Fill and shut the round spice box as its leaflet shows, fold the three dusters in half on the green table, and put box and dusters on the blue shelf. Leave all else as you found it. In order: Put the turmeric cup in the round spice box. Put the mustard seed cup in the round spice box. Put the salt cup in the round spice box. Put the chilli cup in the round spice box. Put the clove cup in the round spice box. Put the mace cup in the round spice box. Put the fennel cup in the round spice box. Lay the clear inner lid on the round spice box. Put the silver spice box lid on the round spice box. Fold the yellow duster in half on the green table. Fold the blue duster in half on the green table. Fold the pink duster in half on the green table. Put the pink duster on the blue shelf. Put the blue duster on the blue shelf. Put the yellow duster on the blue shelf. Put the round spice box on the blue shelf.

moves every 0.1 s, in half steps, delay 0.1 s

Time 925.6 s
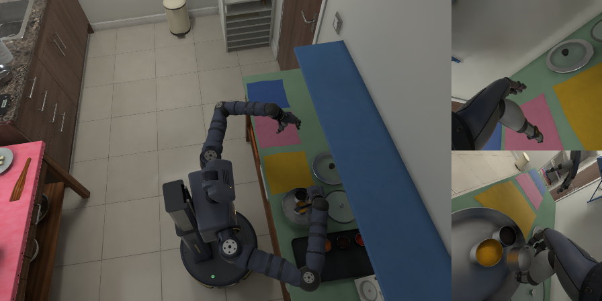C559 R590876396526597504485500599038t515510624i515580625m506545562r490543556l478541551e562831294 L565857490500600500403500477096t515512623i521394624m504394625r487393622l472396602e475841516

R497508500
R500510500
R500510500
R500510500
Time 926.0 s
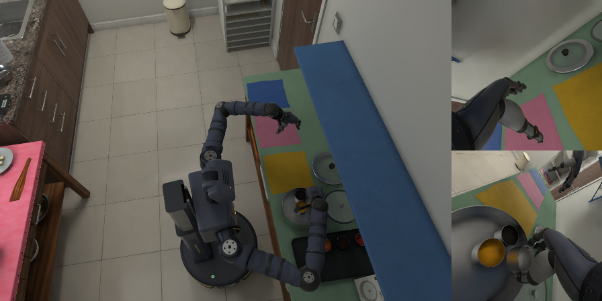C559 R590878396526597504485500599038t515510624i515580625m506545562r490543556l478541551e562832294 L565857490500600500403500477096t515512623i521394624m504394625r487393622l472396602e475842516

R500510500
R500510500
R500510500
R499510499
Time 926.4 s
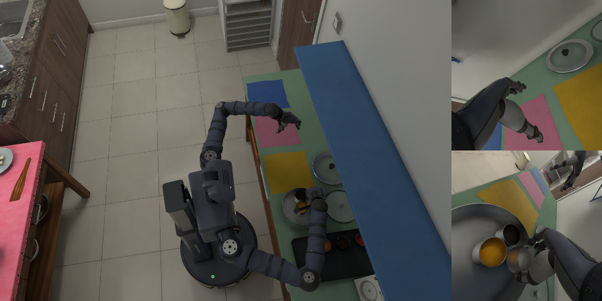C559 R590881396526597504485500599038t515510624i515580625m506545562r490543556l478541551e562833294 L565857490500600500403500477096t515512623i521394624m504394625r487393622l472396602e475842516

R499510499
R500510500
R500510500
R500510500
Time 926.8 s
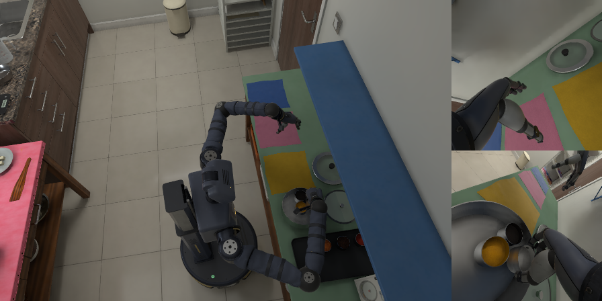C559 R590883396526597504485500599038t515510624i515580625m506545562r490543556l478541551e562834294 L565857490500600500403500477096t515512623i521394624m504394625r487393622l472396602e475842516

R500510500
R500510500
R500510500
R500510500
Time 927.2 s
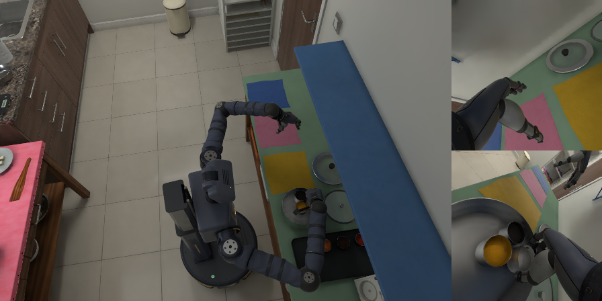C559 R590885396526597504485500599038t515510624i515580625m506545562r490543556l478541551e563835294 L565857490500600500403500477096t515512623i521394624m504394625r487393622l472396602e475842516

R500510500
R499510499
R499510499
R500510500
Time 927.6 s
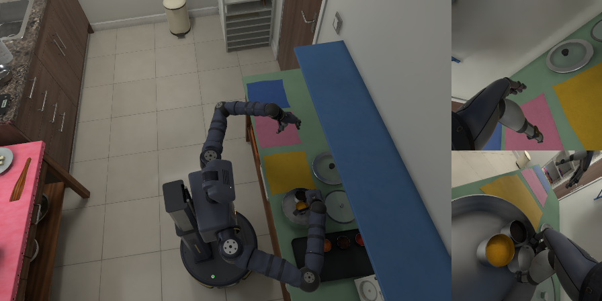C559 R590888396526597504485500599038t515510624i515580625m506545562r490543556l478541551e563836294 L565857490500600500403500477096t515512623i521394624m504394625r487393622l472396602e475842516

R500506500
R500504500
hold
R500502500
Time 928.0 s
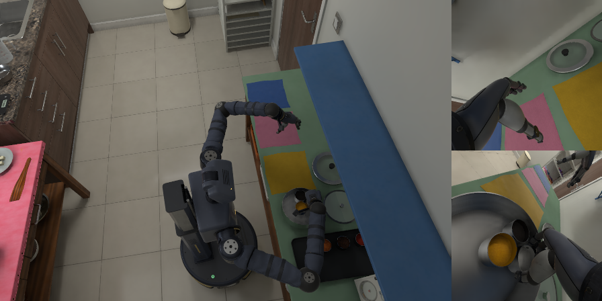C559 R590889396526597504485500599038t515510624i515580625m506545562r490543556l478541551e563837294 L565857490500600500403500477096t515512623i521394624m504394625r487393622l472396602e475842516

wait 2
Rt501510499i501490499
Rt500503500i500497500
Rt500499500i500501500
Rt500498500i500502500
Rt500497500i500503500
Rt500496500i500504500
Rt500496500i500506500m500499505r500498504l501499504
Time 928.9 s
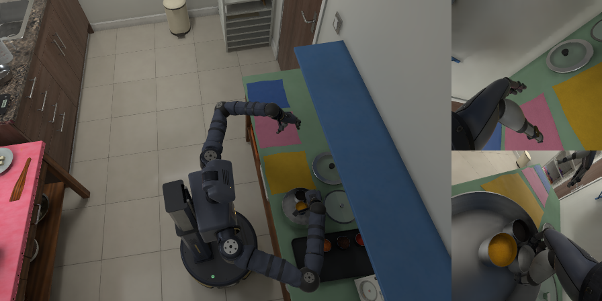C559 R590889396526597504485500599044t515505624i515584625m506545562r490543556l478541551e563837294 L565857490500600500403500477096t515512623i521394624m504394625r487393622l472396602e475842516

Rt500499500m500498507l500499503
Rm500499508r500498506l501498506
Rm500500506l500500503
Rm500500504r500500504l500500503
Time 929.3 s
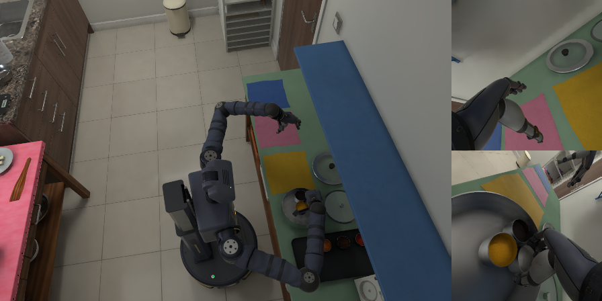C559 R590889396526597504485500599047t515504624i515589625m506543571r490541562l479540557e563837294 L565857490500600500403500477096t515512623i521394624m504394625r487393622l472396602e475842516

Rm500500503r500500502l500500502
Rr500500502
Rr500500502
R500490500l501500501
R500478500
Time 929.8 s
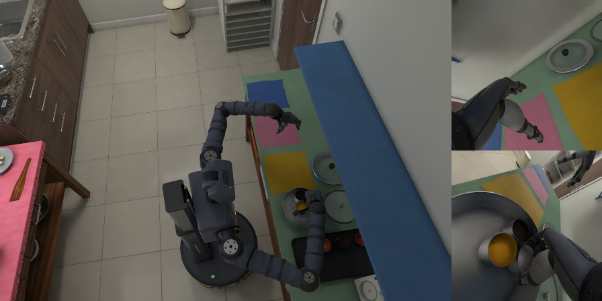C559 R590889396526597504485500599047t515504624i515589625m506543574r490541565l479540559e563837294 L565857490500600500403500477096t515512623i521394624m504394625r487393622l472396602e475842516

R500466500
R499456499t500498500i500502500e499474501
R501442499500506500500
R507436493500514500500i500502500
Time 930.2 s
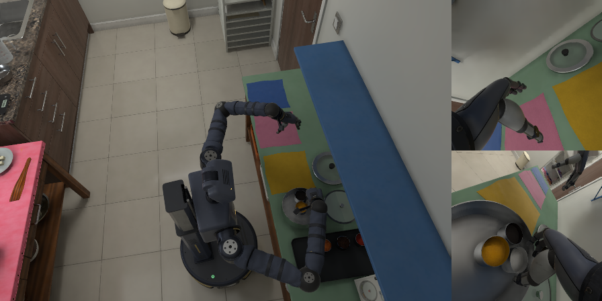C559 R590879396526597504487500599048t515503624i515590625m506543574r490541566l479540559e562832294 L565856490500600500403500477096t515512623i521394624m504394625r487393622l472396602e475841516

R527446476500524500500
R546460459500532500500
R560480447500536500500
R564494443500536500500e486490475
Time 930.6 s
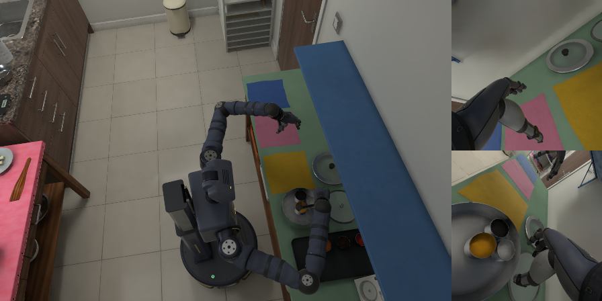C559 R599870388526597498508500600049t515503624i515591625m506543574r490541566l479540559e560827290 L565857490500600500403500477096t515512623i521394624m504394625r487393622l472396602e475841516

R567500443500536500500e488490481
R565500444500536500500
R566500441500538500500
R566500441500538500500
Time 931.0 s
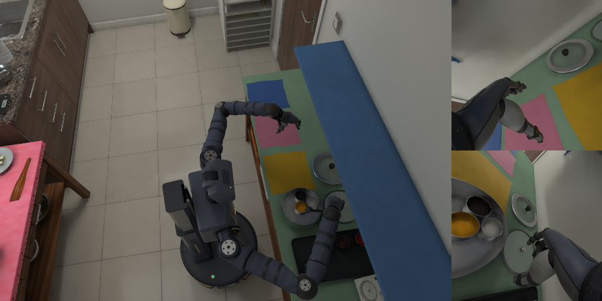C559 R613871375524597491536500593049t515503624i515591625m506543574r490541566l479540559e557826286 L565857490500600500403500477096t515512623i521394624m504394625r487393622l472396602e475841516

R566500441499536499500
R567500443499536499500
R565500444500536500500e500492503
R564500443500536500500
